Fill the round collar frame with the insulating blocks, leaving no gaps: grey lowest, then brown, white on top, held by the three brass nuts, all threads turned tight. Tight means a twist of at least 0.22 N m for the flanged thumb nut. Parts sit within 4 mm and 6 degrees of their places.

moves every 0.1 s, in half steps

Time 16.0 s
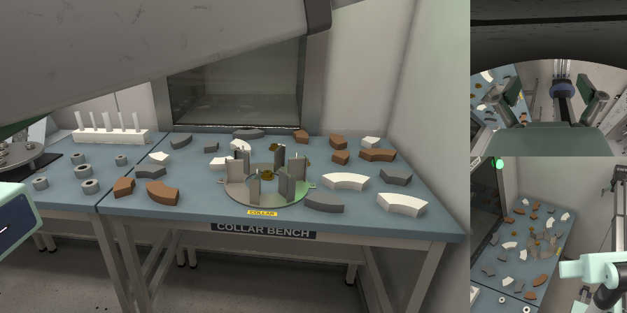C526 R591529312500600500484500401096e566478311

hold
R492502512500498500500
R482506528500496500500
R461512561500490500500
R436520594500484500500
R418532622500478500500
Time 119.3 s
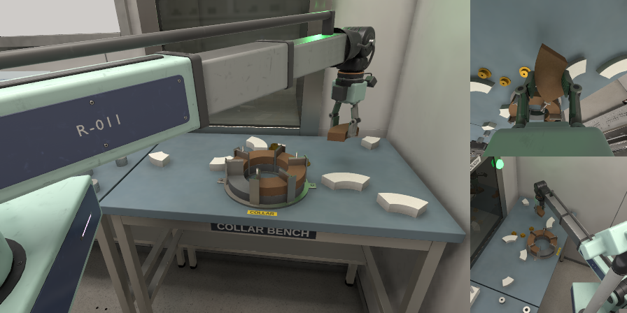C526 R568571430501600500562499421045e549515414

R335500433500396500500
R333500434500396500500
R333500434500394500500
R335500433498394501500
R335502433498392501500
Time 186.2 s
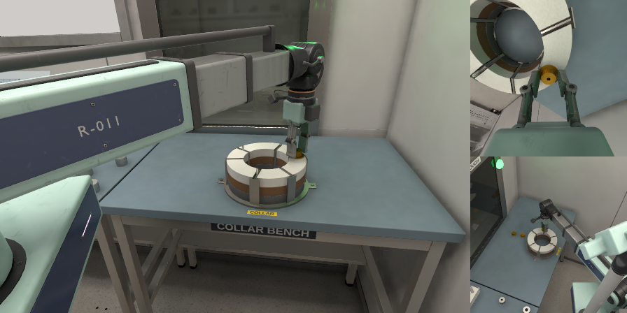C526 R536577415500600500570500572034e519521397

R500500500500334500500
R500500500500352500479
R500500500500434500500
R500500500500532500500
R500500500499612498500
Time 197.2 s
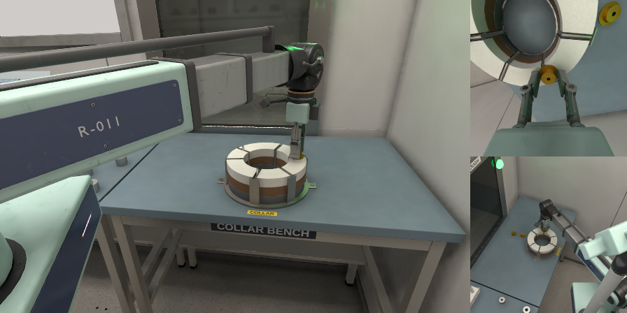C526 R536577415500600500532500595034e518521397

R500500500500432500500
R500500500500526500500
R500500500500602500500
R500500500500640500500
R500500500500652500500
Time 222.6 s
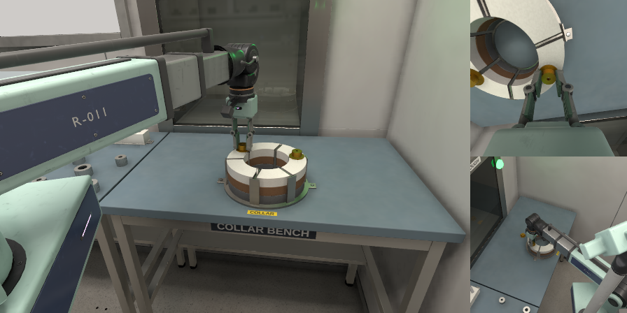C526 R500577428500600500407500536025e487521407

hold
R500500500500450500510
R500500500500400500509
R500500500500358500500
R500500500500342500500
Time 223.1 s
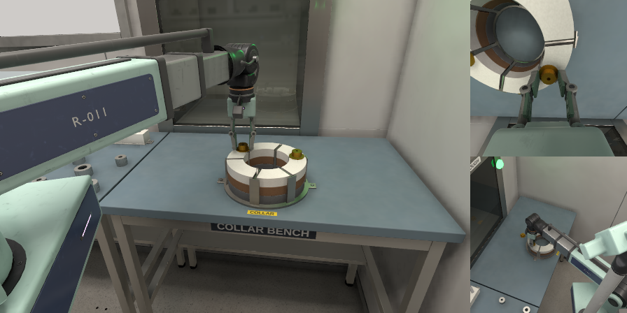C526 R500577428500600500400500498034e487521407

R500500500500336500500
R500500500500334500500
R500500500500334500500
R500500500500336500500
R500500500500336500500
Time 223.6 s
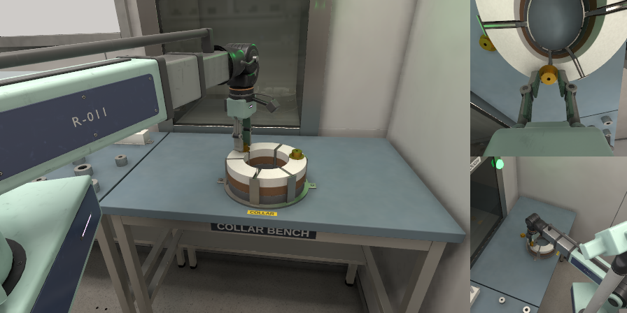C526 R500577428500600500458500409034e487521407

R500500500500336500500
R500500500500334500500
R500500500500334500500
R500500500500334500500
R500500500500336500500
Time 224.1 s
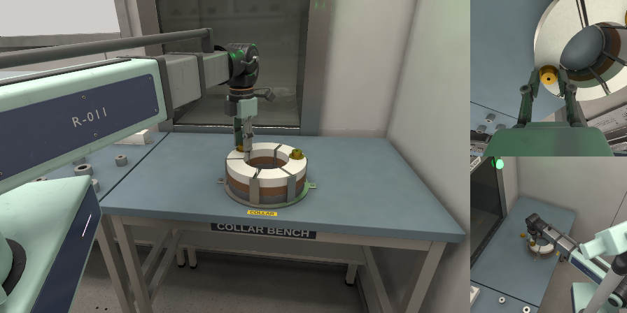C526 R500577428500600500564500423034e487521406

R500500500500336500500
R500500500500336500500
R500500500500334500500
R500500500500334500500
R500500500500334500500
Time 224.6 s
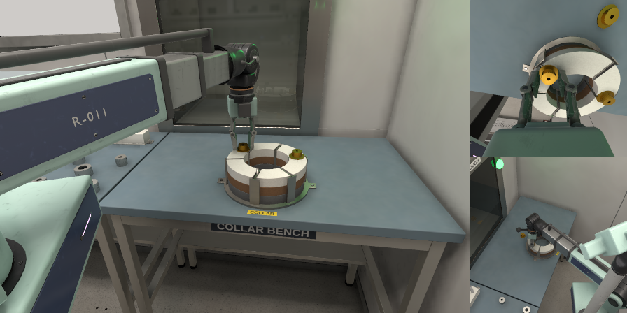C526 R500577428500600500597500524034e488521407

R500500500500334500500
R500500500500334500500
R500500500500336500500
R500500500500336500500
R500500500500352500479
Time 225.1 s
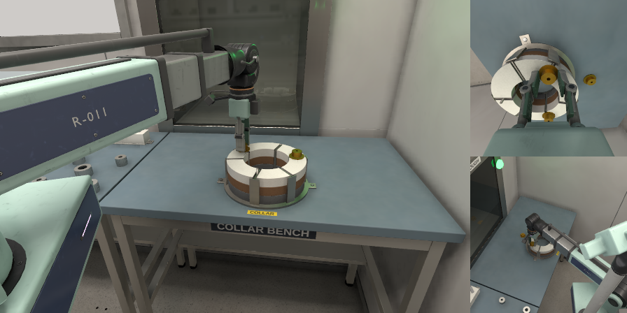C526 R500577428500600500521500598034e488521407

R500500500500434500500
R500500500500532500500
R500500500500610500500
R500500500500648500500
R500500500500660500500
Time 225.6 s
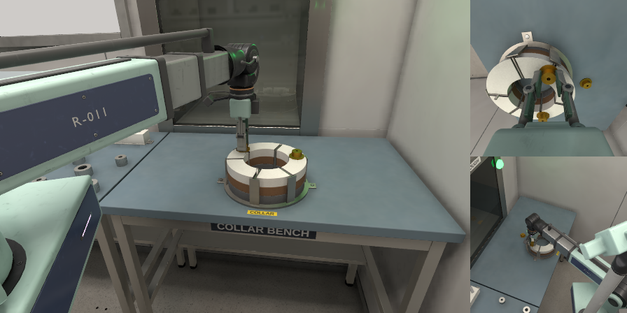C526 R500577428500600500531500595025e488521407

R500500500499664498500
R500500500499666498500
R500500500499666498500
R500500500500666500500
R500500500502666499500
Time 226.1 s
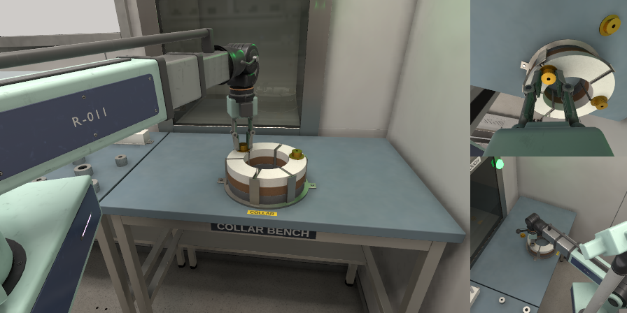C526 R500577428500600499599500514025e488521407

R500500500502666499500
R500500500499666498500
R500500500500664500500
R500500500500664500500
R500500500500664500500
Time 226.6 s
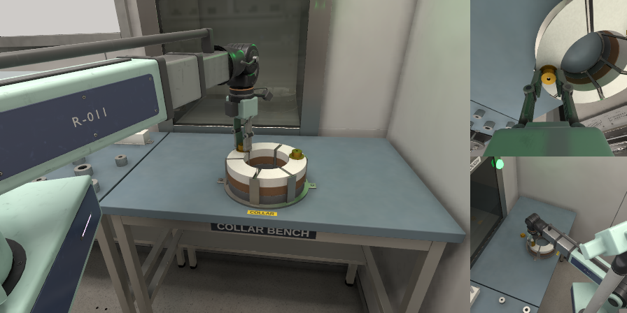C526 R500577428500600500556500417025e487521407

R500500500500666500500
R500500500500666500500
R500500500500666500500
R500500500500666500500
R500500500500666500500
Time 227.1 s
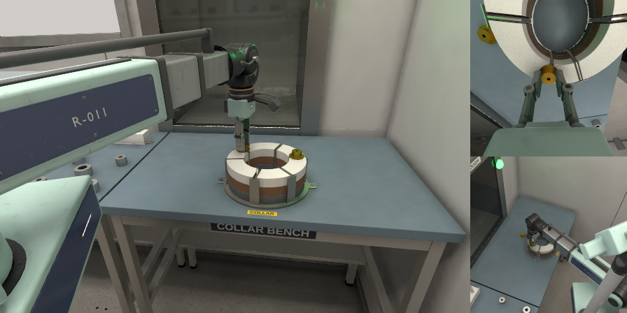C526 R500577428500600500449500414025e487521407

R500500500500666500500
R500500500500666500500
R500500500500664500500
R500500500500656500500
R500500500500616500500
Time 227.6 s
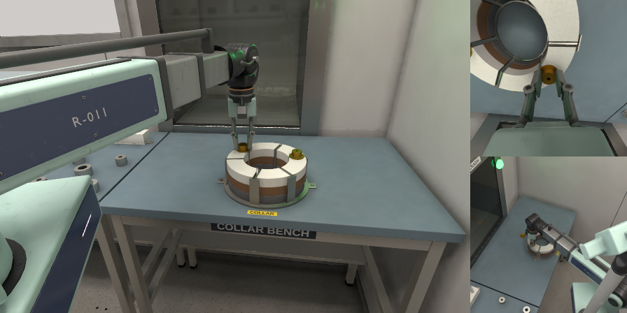C526 R500577428500600500400500508025e487521407

hold
hold
R500500500500508500500
hold
hold
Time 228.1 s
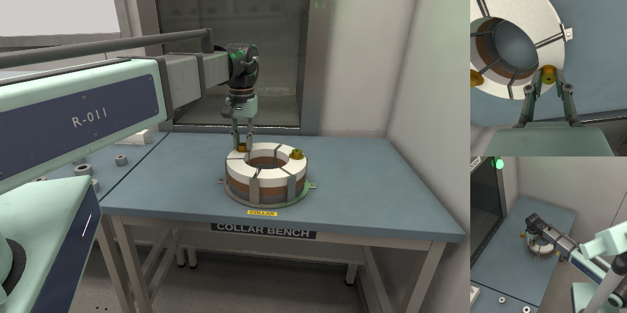C526 R500577428500600500407500536025e487521407

hold
R500500500500450500510
R500500500500400500509
R500500500500358500500
R500500500500342500500
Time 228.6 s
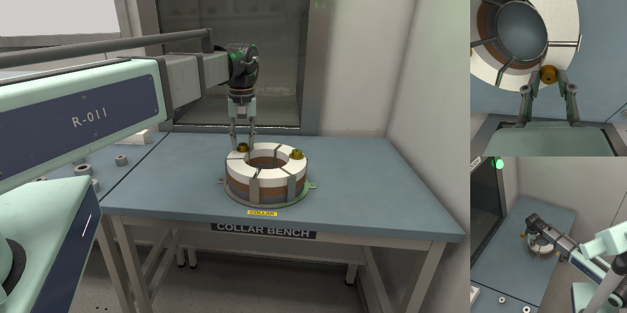C526 R500577428500600500401500487034e487521407

R500500500500338500500
R500500500500336500500
R500500500500334500500
R500500500500334500500
R500500500500334500500
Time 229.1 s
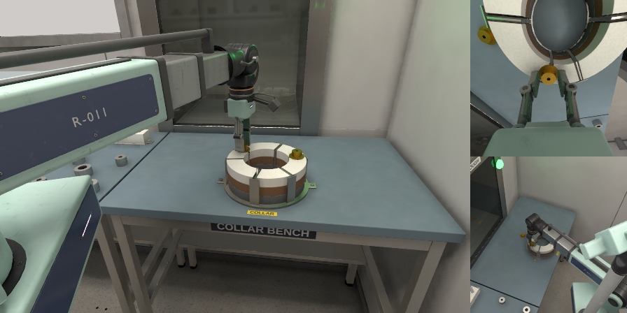C526 R500577428500600500468500405034e487521406

R500500500500336500500
R500500500500336500500
R500500500500336500500
R500500500500334500500
R500500500500334500500
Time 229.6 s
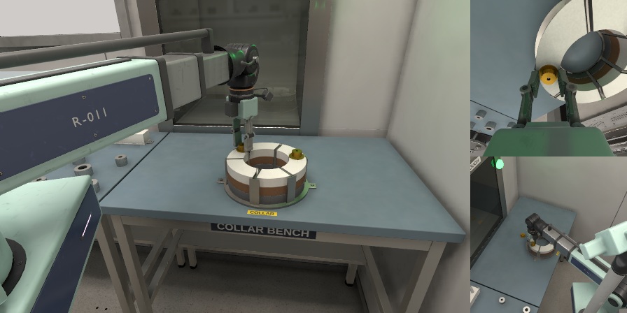C526 R500577428500600500572500430034e487521406

R500500500500334500500
R500500500500334500500
R500500500499334498500
R500500500499336498500
R500500500500336500500
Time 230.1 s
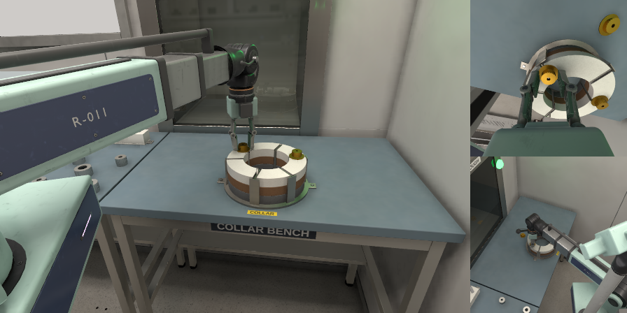C526 R500577428500600500594500535034e487521407

R500500500500336500500
R500500500500334500500
R500500500500334500500
R500500500500334500500
R500500500500352500479
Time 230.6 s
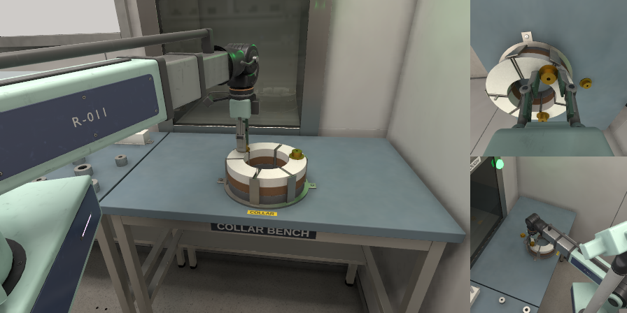C526 R500577428500600500509500600034e487521407

R500500500500434500500
R500500500500532500500
R500500500500610500500
R500500500500648500500
R500500500500660500500
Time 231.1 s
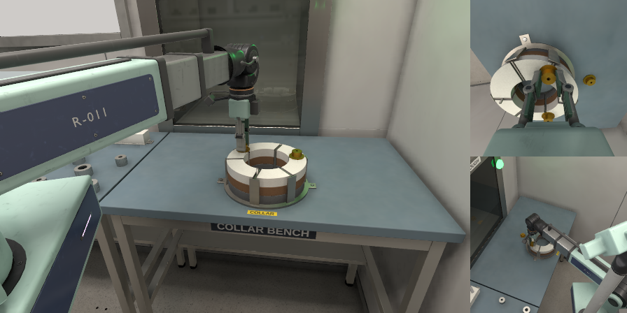C526 R500577428500600500541500591025e487521407

R500500500500664500500
R500500500500664500500
R500500500500664500500
R500500500500664500500
R500500500500664500500
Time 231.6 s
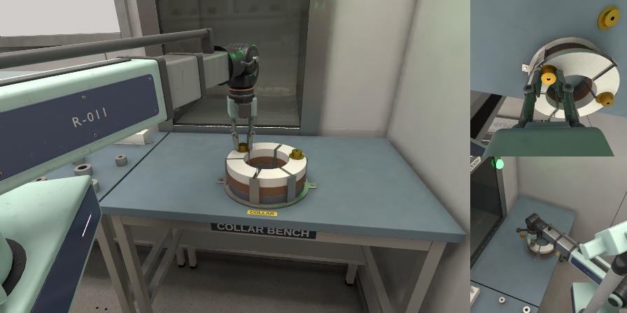C526 R500577428500600500600500504025e487521407

R500500500500666500500
R500502500500666500500
R500504500500666500500
R500506500500664500500
R500508500500664500500
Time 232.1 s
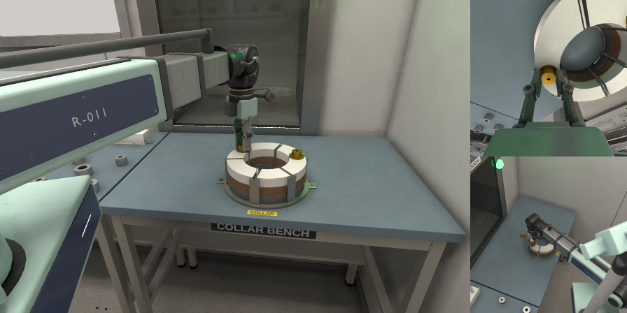C526 R500578428500600500547500412025e487521407

R500512500500664500500
R500514500500664500500
R500516500500664500500
R500516500500664500500
R500514500500666500500
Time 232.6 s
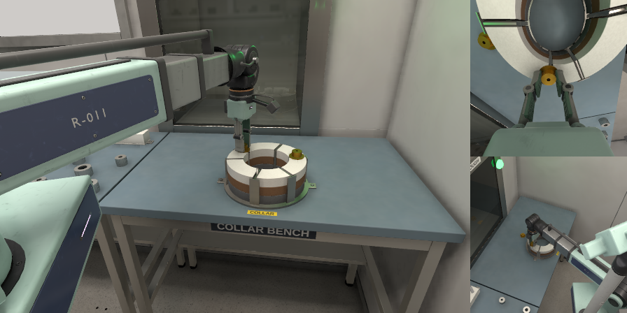C526 R500578428500600500442500419025e487522407

R500514500500666500500
R500514500500666500500
R500514500500668500500
R500514500500658500500
R500514500500618500500
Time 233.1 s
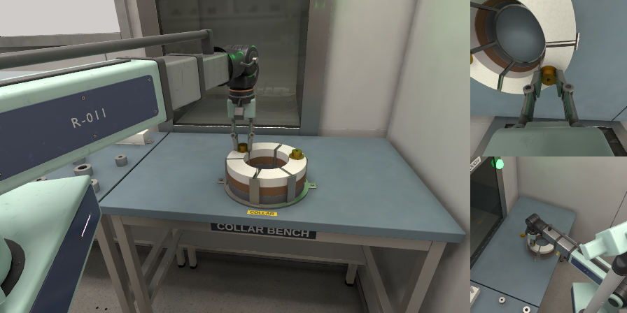C526 R500578428500600500401500515025e487522407

R501514502500568500500
R501514502
hold
hold
hold
R501506502500502500519
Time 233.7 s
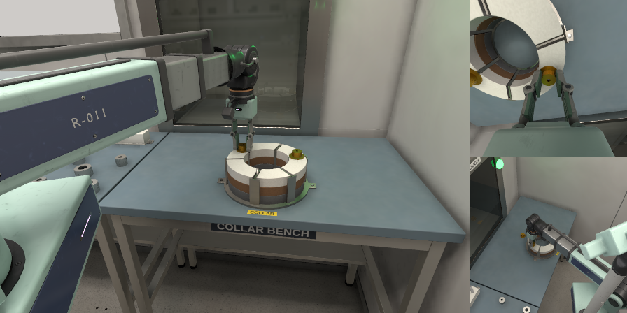C526 R500578428500600500406500533025e487522406

R501498502
hold
hold
R500496500
R500498500
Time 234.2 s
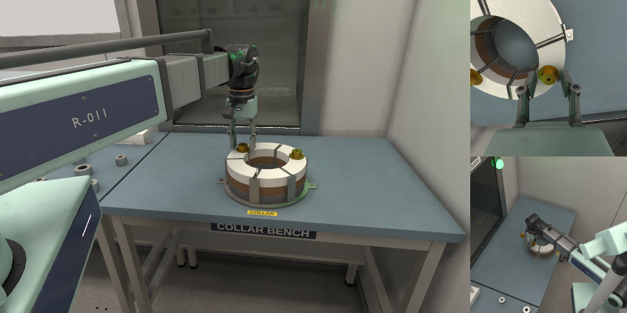C526 R500578428500600500406500534044e487521406

hold
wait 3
R500482500500496500500
R501468502500488500500
R504464505500462500500
R510474509500434500500
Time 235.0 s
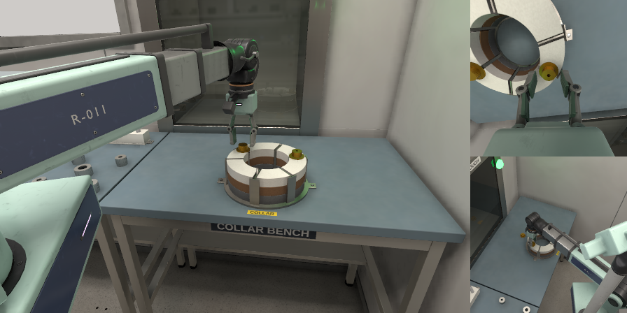C526 R500574428500600500404500528044e487518407

R517488514500402500500
R521494519500380500500
R528500525500366500500
R533500529500362500500
R540500535500360500500
